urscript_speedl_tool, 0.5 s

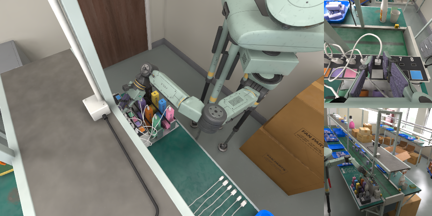R -202 724 503, -59 69 -42, -60 -3 80, 25. Base. Camera 928, 0 82 57, 100 0 0

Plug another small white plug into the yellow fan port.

speedl(in_tool([0.020, -0.025, -0.126, 0.00, -0.06, 0.00]), a=5)
rq_move(221)
set_base([0.000, 0.000, 0.000])
